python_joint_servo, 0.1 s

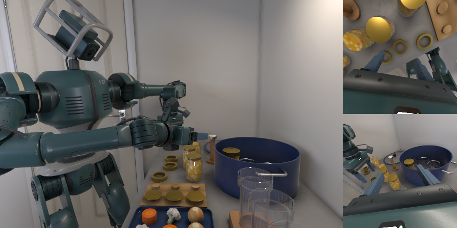R joints 73 23 -79 81 -42 37 -68, 512 111 224, -1 97 -23, 100 1 0, 90. L joints 84 72 -87 136 -93 89 51, 310 254 126, -1 -1 -100, -22 -97 2, 80. Torso joints 415. Base. Camera 853 -400 392, -62 76 -17, 78 63 -4
right.servo_j([1.272, 0.397, -1.371, 1.415, -0.734, 0.649, -1.181])
right.gripper.move(0.090)
left.servo_j([1.462, 1.260, -1.520, 2.378, -1.615, 1.552, 0.893])
left.gripper.move(0.080)
torso.move(0.415)
base.move(0.000, 0.000, 0.000)

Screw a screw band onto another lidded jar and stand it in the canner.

left.servo_j([1.435, 1.268, -1.529, 2.423, -1.648, 1.534, 1.078])
